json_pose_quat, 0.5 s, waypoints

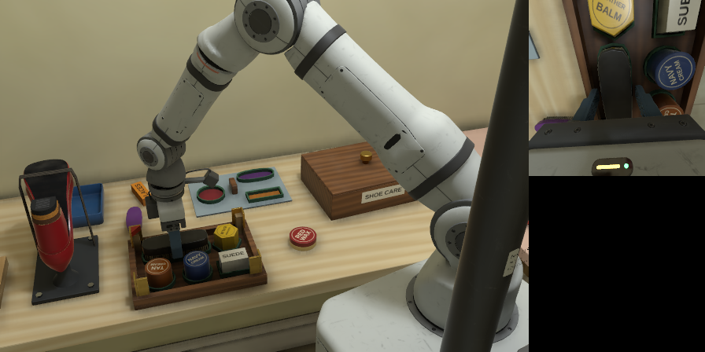R 526 311 40, 0 0 -100, -98 22 0, 58. Base. Camera -360 538 769, 75 -37 -54, -46 -89 -2
{"arm": {"position": [0.526, 0.311, 0.040], "rotation": [0.001, 0.626, -0.779, -0.001], "gripper": 0.058}, "base": [0.000, 0.000, 0.000]}

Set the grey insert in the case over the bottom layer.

{"arm": {"position": [0.543, 0.289, 0.090], "gripper": 0.061}}
